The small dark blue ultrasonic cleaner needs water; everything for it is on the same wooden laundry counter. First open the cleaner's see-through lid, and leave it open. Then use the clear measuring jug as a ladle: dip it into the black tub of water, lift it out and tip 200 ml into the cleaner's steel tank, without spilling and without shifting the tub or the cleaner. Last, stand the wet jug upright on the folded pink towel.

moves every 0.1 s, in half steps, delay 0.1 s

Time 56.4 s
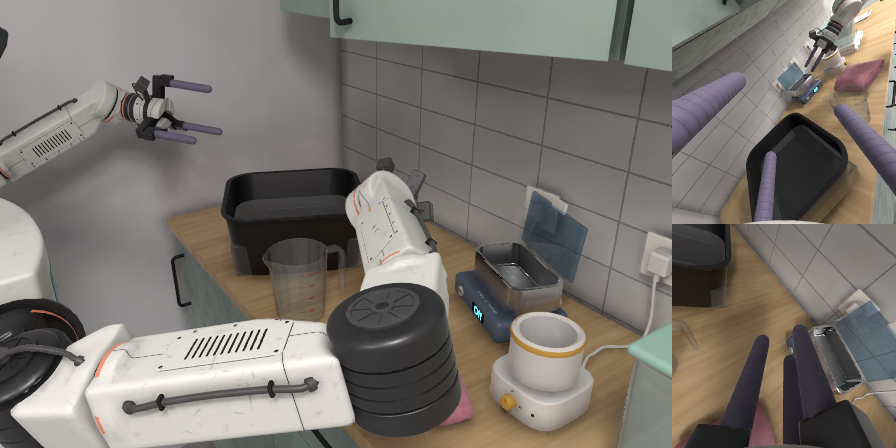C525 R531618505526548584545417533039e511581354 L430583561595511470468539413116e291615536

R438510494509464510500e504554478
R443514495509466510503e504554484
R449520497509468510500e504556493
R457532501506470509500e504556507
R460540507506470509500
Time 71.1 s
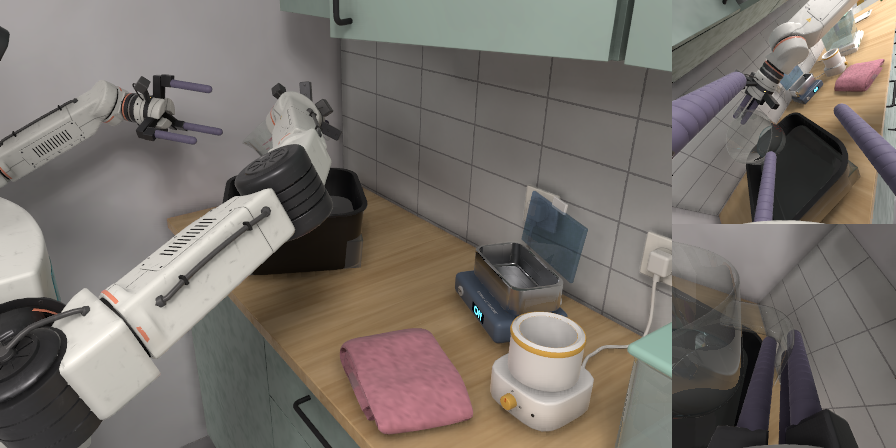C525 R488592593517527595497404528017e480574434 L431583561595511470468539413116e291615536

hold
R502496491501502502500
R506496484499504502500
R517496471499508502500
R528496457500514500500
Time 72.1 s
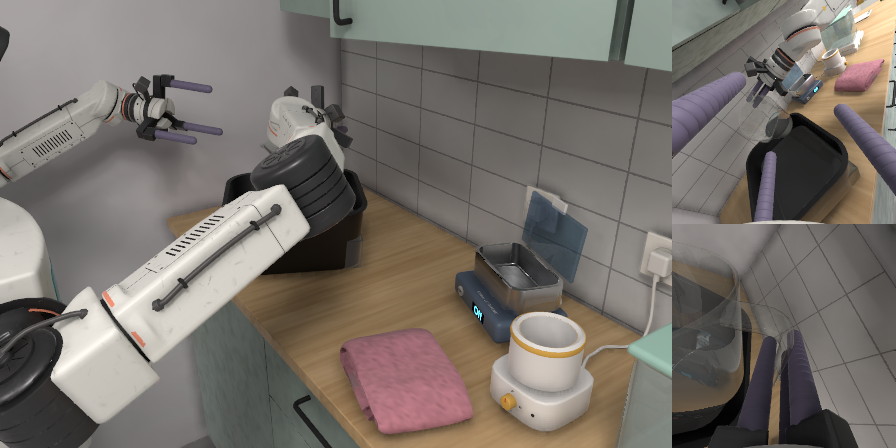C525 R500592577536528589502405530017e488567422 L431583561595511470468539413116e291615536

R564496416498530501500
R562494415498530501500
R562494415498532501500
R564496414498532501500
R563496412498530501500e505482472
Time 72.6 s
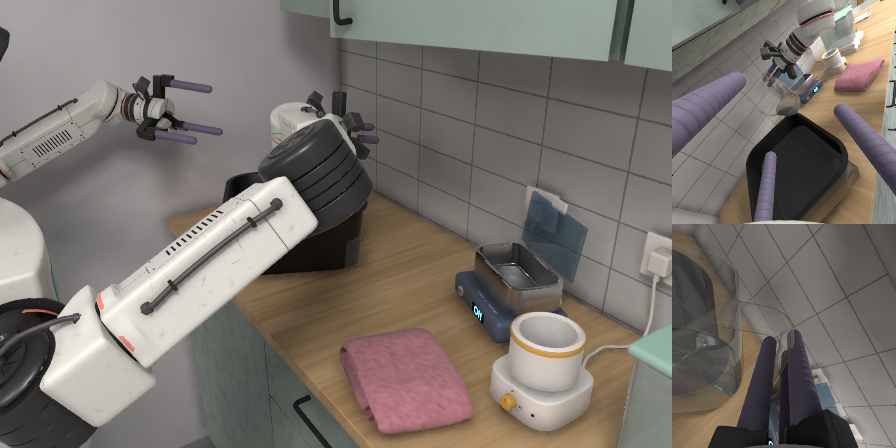C525 R518592554559529575509405530017e492559409 L431583561595511470468539413116e291615536

R563496412498530499500e505484472
R563496412498532499500
R561496413498532501500
R561494413498530501500
R561494411498530501500
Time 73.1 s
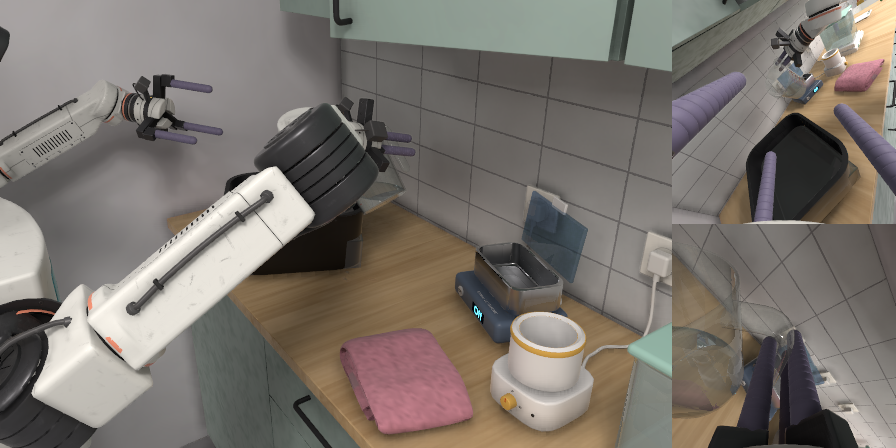C525 R537591529580529553516405528017e493551398 L431583561595511470468539413116e291615536

R563494410500532500500
R561496411500532500500
R559496411498530501500
R559494411498530501500e502496485
R559496411498532501500
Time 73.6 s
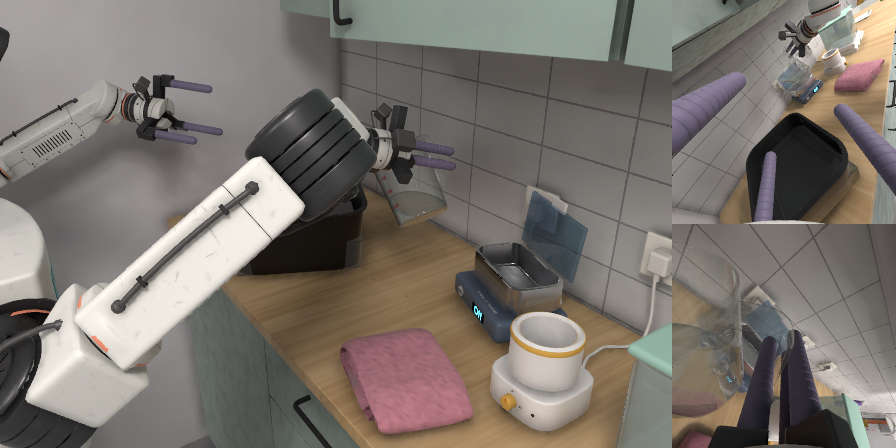C525 R552591508591529531521406525017e492547393 L431583561595511470468539413116e291615536

R560496409499532498500
R558494410499530498500
R558496410498530501500
R558494410498530501500
R557494412499530498500
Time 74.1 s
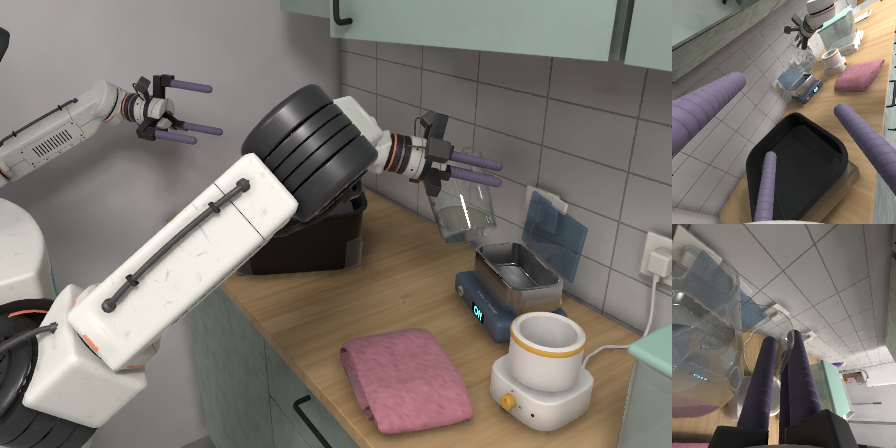C525 R570590482596528501527406520017e492545387 L431583561595511470468539413116e291615536

R554496415499530498500
R550500424498528499500
R543506437496524499500
R534518458489518499500
R524528481485512500500
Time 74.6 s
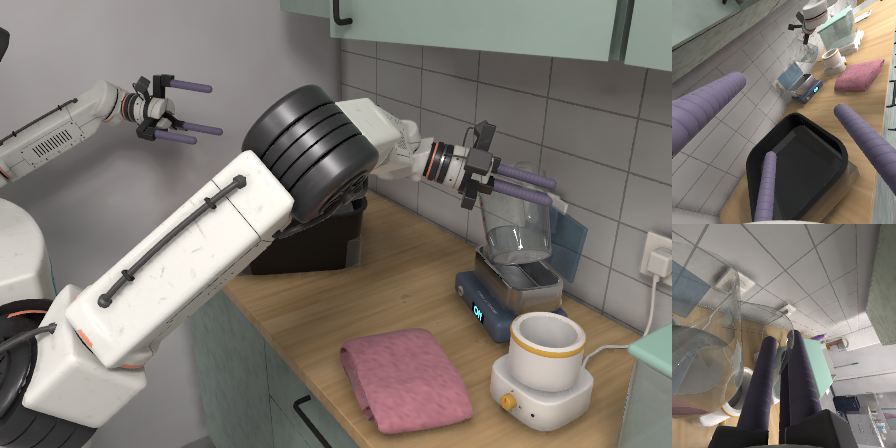C525 R583591464594526477530406516017e492546388 L431583561595511470468539413116e291615536

R514538505482508501500
R506544521478504502500
R501540527478500502500
R501532527480498501500
R501520520482498501500
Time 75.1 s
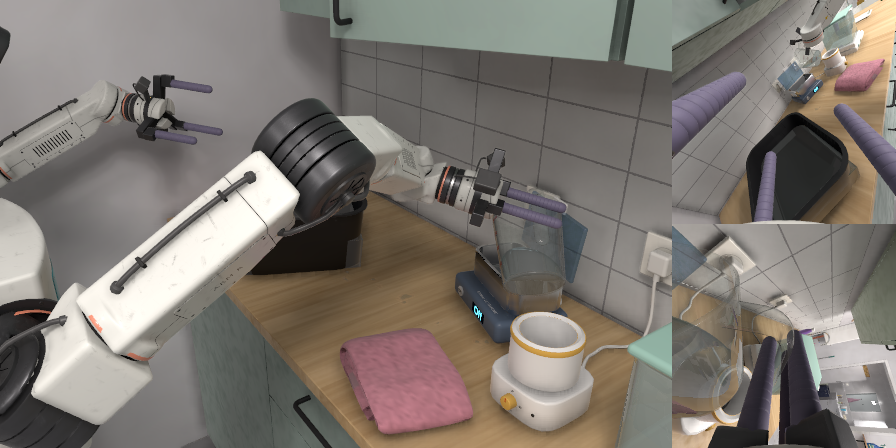C525 R587602466592521466532411532017e492552402 L431583562595511470468539413116e291615536

R500514516484500502500
R499506511488500501500
R498502509492500500500
R499496504496500499500
R498498501498498501500
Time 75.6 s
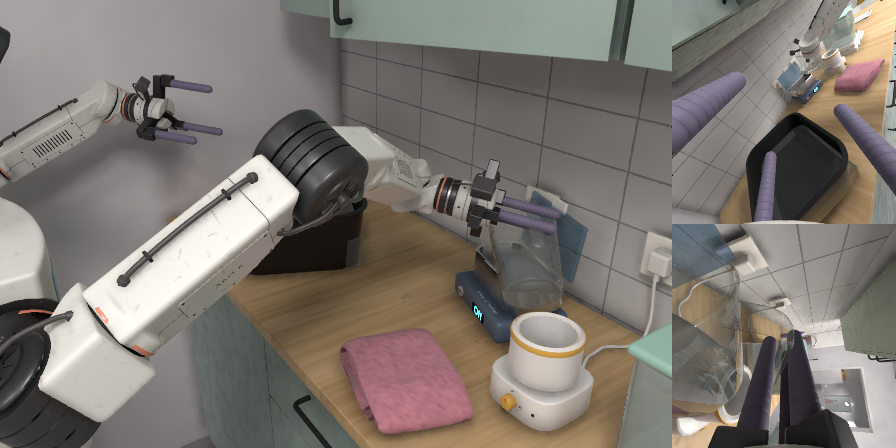C525 R588606471592516464533417545017e490557411 L431583561595511470468539413116e291615536

hold
R500496494500500500500
R499496496
hold
hold
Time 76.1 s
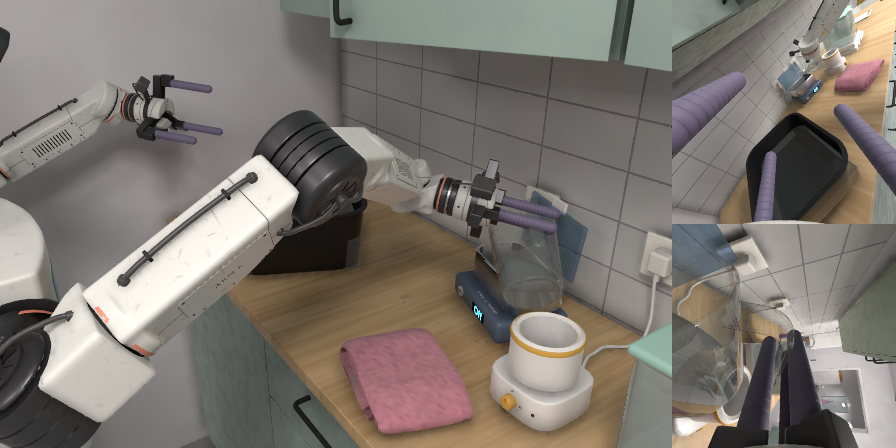C525 R588606471592516464532418547017e490557411 L431583561595511470468539413116e291615536

hold
hold
hold
hold
R499496498498500499500
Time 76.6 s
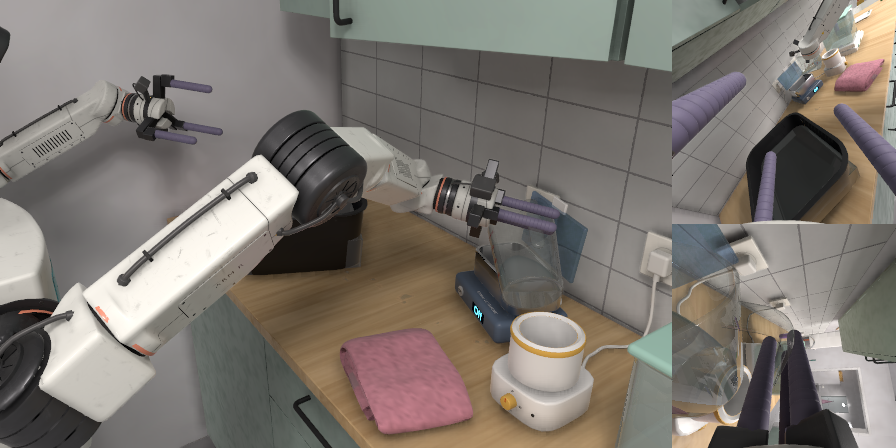C525 R588606471592516464532418547017e490557411 L431583561595511470468539413116e291615536

R499494502496500499500
R500492506494500500500
R500490508492500500500
R498490509490500501500
R498490509492500500500
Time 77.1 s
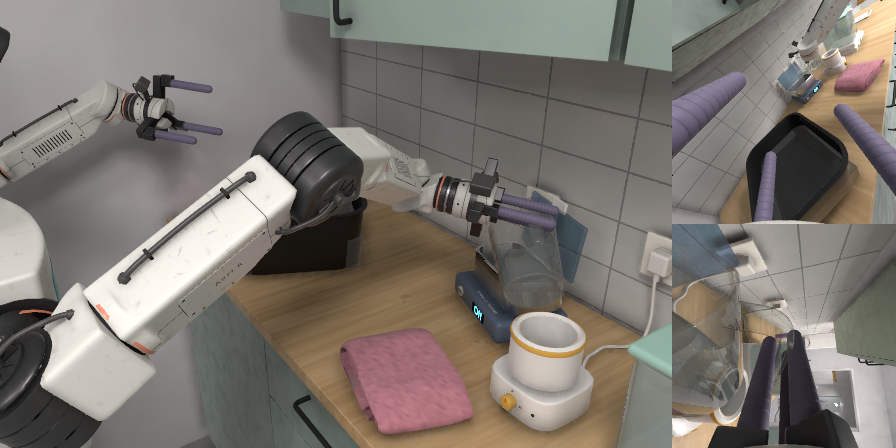C525 R588605473592513463532420551017e489558414 L431583561595511470468539413116e291615536

R500490508492500500500
R500488508490500501500
R500490508490500501500
R498490509492500500500
R499490511490500501500
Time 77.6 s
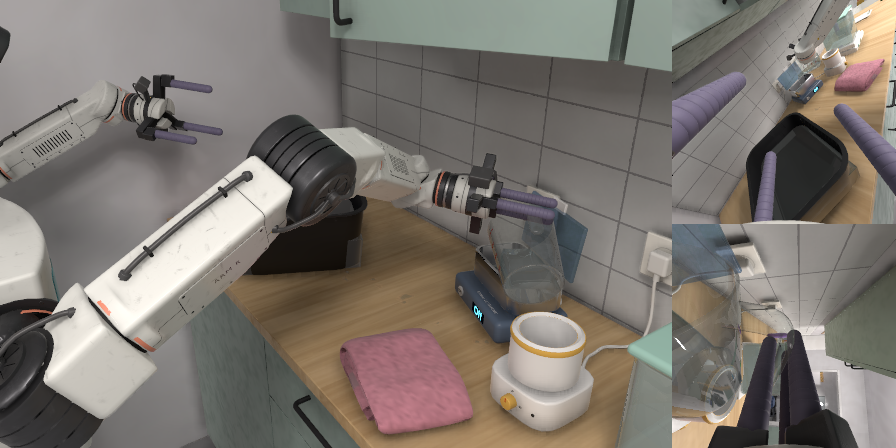C525 R588603477592510461533427559017e486561419 L431583561595511470468539413116e291615536

R501488510490500501500
R501490510490498501500
R499488511490498501500
R499488511490500501500
R502488514488500501500
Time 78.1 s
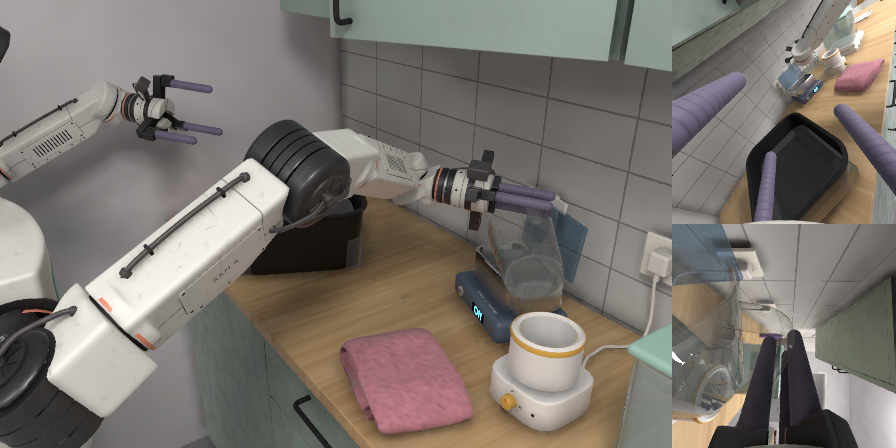C525 R588601480592507461533433566017e485563423 L431583561595511470468539413116e291615536

R501490520484500502500
R500486523482500501500
R499484525482500501500
R502484522482500501500
R501488518485500500500
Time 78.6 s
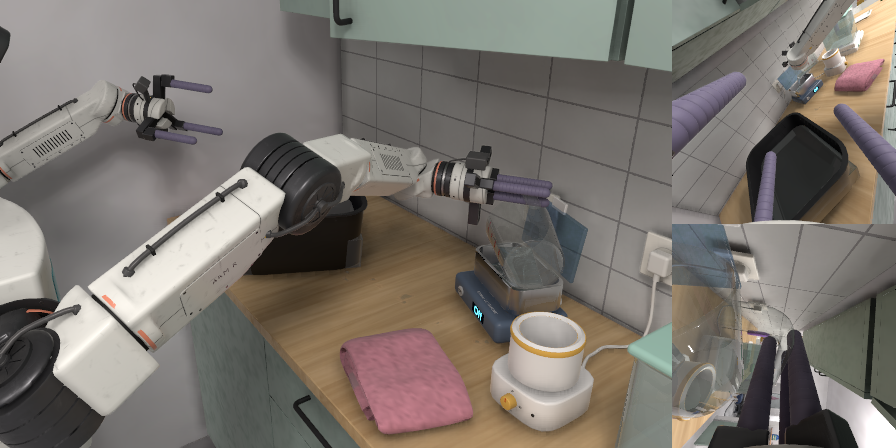C525 R589598487592502460535445576017e482570430 L431583561595511470468539413116e291615536

R499492511492498500500
R499494502494498502500
R499494496
hold
hold
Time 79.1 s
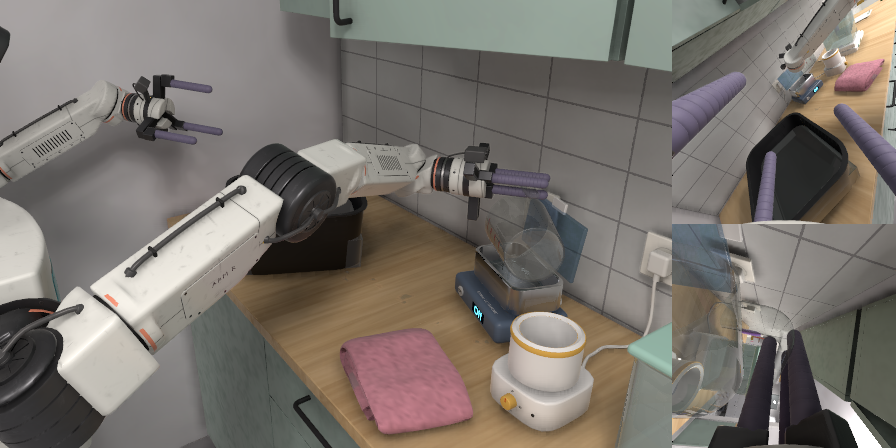C525 R589596490592500460535452580017e481573433 L431583561595511470468539413116e291615536

hold
hold
hold
hold
hold
